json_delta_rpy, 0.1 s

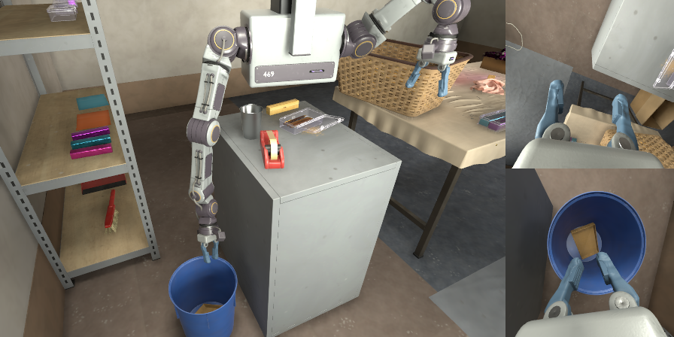R 275 -330 349, 45 -3 -89, 57 -76 31, 20. L 355 254 942, 4 -3 -100, -94 -35 -2, 72. Base. Camera 1010 -336 1204, -81 17 -56, 21 98 0

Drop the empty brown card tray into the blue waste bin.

{}
